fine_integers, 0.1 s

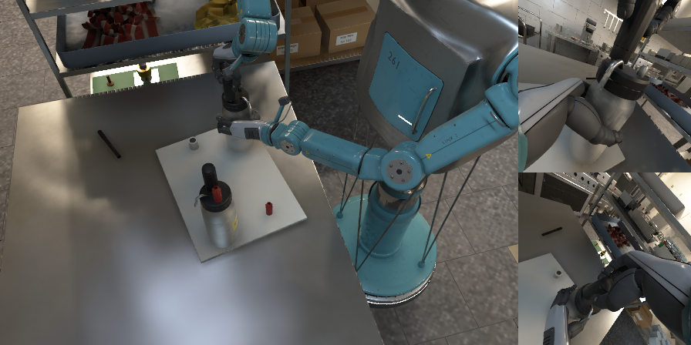R 450 -254 1096, 0 0 -100, 19 -98 0, 29, tips 16 26 124, 25 70 125, 6 69 125. L 430 -275 941, -17 -89 -43, -98 18 0, 71, tips 16 -8 125, 21 -99 126, 4 -90 126. Base. Camera 758 554 1888, -25 -53 -81, -89 46 -3
44957,-25409,109633,31258,3063,21,2919,1602,2569,12431,2458,7031,12547,564,6946,12546,43014,-27545,94120,13615,-16400,8554,7142,1566,-774,12454,2130,-9882,12587,439,-8950,12645,0,0,0

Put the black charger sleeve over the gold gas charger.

44824,-25457,109633,29857,9756,23,2908,1616,2539,12434,2457,7029,12546,563,6941,12539,43023,-27495,93782,13677,-16441,8474,5629,1618,-3786,12052,2115,-8985,12809,323,-7675,12448,-4,-23,0
